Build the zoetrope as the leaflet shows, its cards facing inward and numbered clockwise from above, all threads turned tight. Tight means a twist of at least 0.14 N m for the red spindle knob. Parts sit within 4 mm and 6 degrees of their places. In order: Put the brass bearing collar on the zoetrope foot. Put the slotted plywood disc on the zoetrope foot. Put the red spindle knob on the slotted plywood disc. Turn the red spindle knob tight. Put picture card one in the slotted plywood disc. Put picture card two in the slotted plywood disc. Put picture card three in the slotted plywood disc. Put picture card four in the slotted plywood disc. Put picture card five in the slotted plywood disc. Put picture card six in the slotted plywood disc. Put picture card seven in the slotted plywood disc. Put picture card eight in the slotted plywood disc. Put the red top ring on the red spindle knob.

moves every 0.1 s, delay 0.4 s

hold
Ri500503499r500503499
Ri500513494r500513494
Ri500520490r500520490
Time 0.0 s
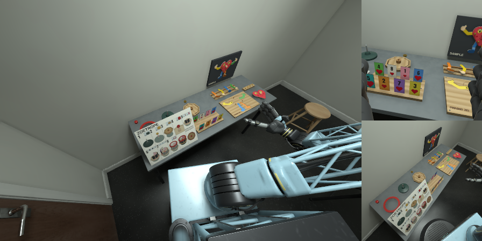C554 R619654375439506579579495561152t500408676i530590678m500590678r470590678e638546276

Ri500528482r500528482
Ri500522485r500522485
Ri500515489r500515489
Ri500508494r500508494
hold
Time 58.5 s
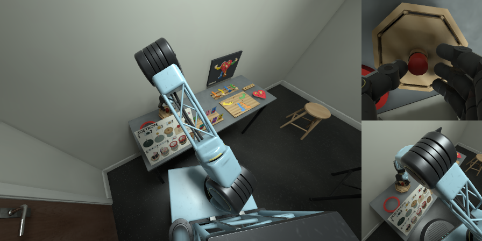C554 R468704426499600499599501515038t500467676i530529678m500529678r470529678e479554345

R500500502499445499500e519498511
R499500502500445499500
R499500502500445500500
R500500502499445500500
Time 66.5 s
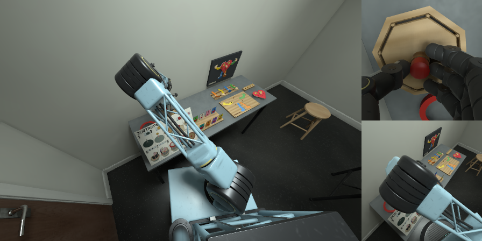C554 R467705427499600501536502407025t500472677i530514676m500520678r470514676e462562336

R501500501500461499500t500494499i500513501m500508500r500512501
R500500501500454500500t500492499i500514501m500508500r500514501
R501499502500450500500t500496500i500512502m500506500
R501499502500449500500t500499500r500507501
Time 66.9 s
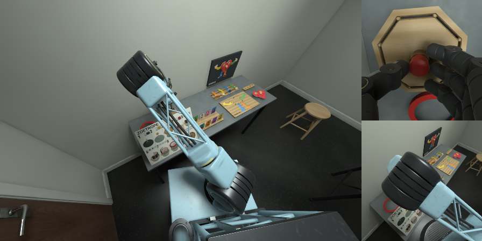C554 R467704427498600501550502414029t500470677i530515676m500522678r470516676e464561337

R499499501500449499500t500503500
R499500501500449499500
R499500501500448500500i500501500
R500500501500447500500
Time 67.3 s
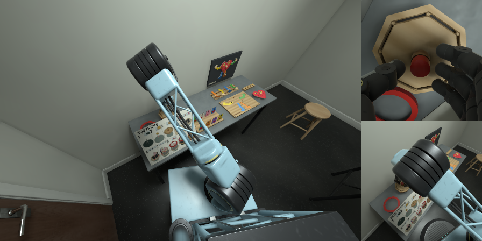C554 R467704427498600500595502468044t500463676i530529678m500531678r470529677e472557342

R500500501500446500500
R498500500500446500500
R499500500500446500500
R499499500500446499500
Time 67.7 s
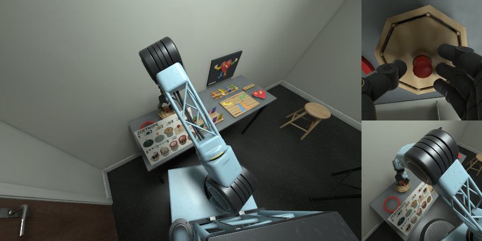C554 R466704428499600499591501541042t500466676i530531678m500531678r470531678e481554347

R499499500500447499500
R499500499500447499500
R500500499499446500500
R500500499499446500500
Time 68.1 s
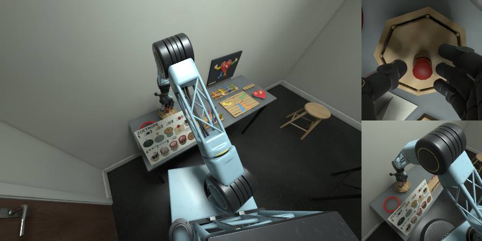C554 R466704428499600499545501590042t500466676i530531678m500531678r470531678e491552352

R499500499500446500500
R499501499500446500500e518501508
R500500499500446499500
R501500499500447499500
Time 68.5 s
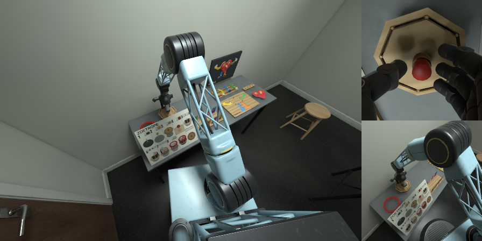C554 R465704428501600499469501595042t500466676i530532678m500531678r470531678e499551356

R500500498500447500500
R501500498500446500500
R501500499500446500500
R501500500500447500500
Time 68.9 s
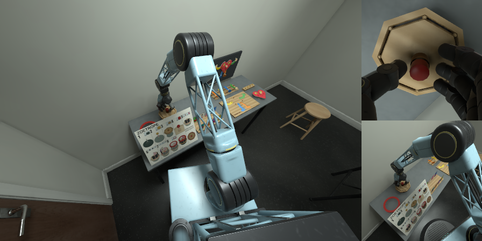C554 R465704428501600500411501546042t500466676i530532678m500531678r470531678e507552360

R501500500500448499500
R501501499500449499500
R500501499500449500500
R501500500499449500500
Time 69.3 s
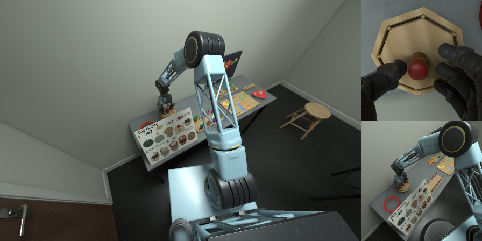C554 R465704427500600501408501461042t500466676i530532678m500531678r470531678e518553364

R502500501500450500500
R501500500500451500500
R500500500500452500500
R501501500500452500500
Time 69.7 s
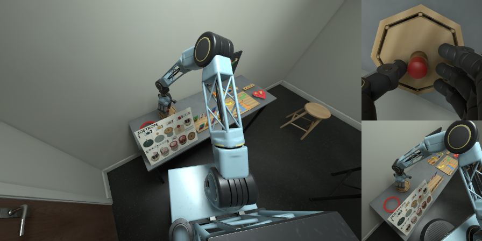C554 R465704427500600502458502409042t500466676i530532678m500531678r470531678e528556368

R501501501500458500500
R501500500500466500500
R500500501500479500500
R500500500500491500500
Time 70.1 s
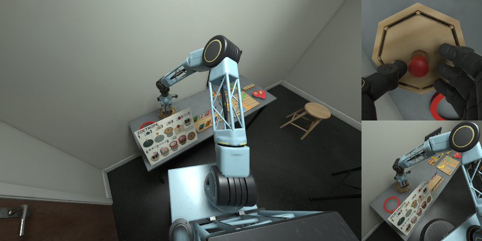C554 R466704427499600501528502404042t500466676i530532678m500531678r470531678e537561372

hold
hold
R500500500t500503500m500497500
Rt500513500m500488499
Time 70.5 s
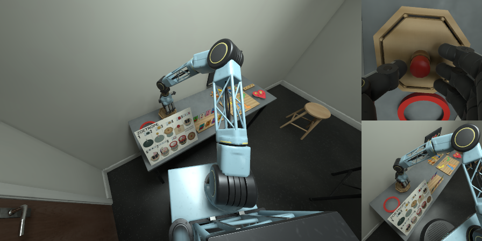C554 R466704428498600501565502424042t500466676i530532678m500531678r470531678e544565375

Rm500483495
Rm500483495
Rt500511499m500484494
Rt500516498m500484494
Rt500520496
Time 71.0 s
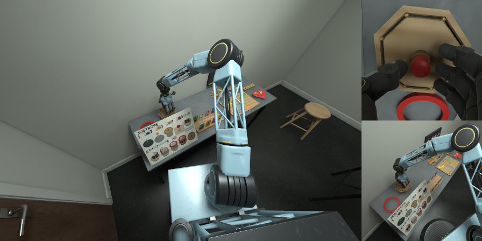C554 R466704428498600501565502424036t500469676i530532678m500528678r470531678e544566375

Rt500524493
Rt500526490
Rt500527487m500483493
hold
hold
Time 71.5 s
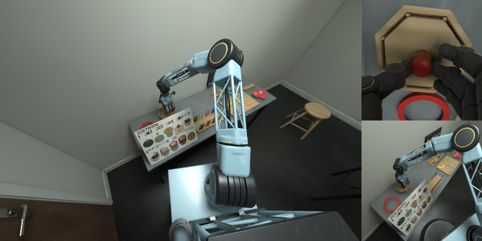C554 R466704428498600501565502424023t500476678i530532678m500522677r470531678e544565375

hold
hold
R503500498500511500500
R503500498500524500500
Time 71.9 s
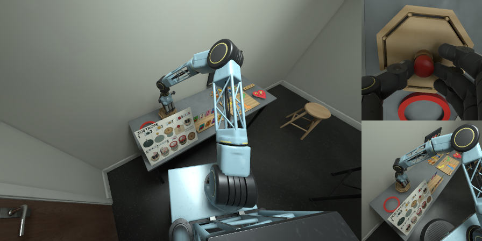C554 R465704428498600501565502424022t500479677i530532678m500524677r470531678e544566375

R503500499500536499500
R503500499500544499500
R503500499500548500500
R503500499500549500500
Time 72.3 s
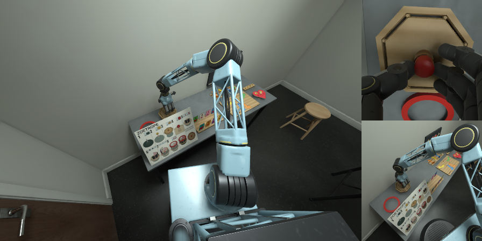C554 R465704428498600501557502418022t500480676i530532678m500525677r470531678e543565375

R503500499500550500500
R501499498501551500500
R500498497501552500500
R500498497501552499500
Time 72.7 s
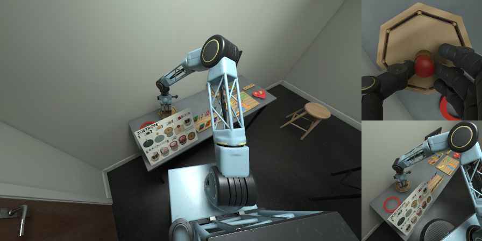C554 R466704429499600502499502400022t500480676i530532678m500525677r470531678e536560372

R500499498500552500500
R499498498500553500500
R499498497501554500500
R498498497501554499500
